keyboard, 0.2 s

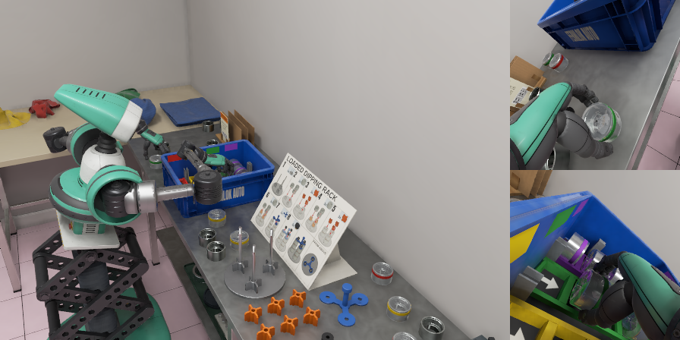R -130 1006 1756, 25 96 11, 87 -27 41, 60, tips 15 8 125, 24 83 125, 6 83 125, -10 43 56, -22 42 51. L -443 1018 1934, 0 100 0, -99 0 15, 72, tips 15 -3 125, 24 -90 125, 7 -90 126, -10 -40 66, -21 -39 59. Base. Camera 1059, 1 49 87, 100 -1 0

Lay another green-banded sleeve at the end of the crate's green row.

R> thumb -1 -20 2 index 2 11 1 middle 0 11 1 L> x8 thumb 0 -2 0 index 0 2 0 middle 0 2 0
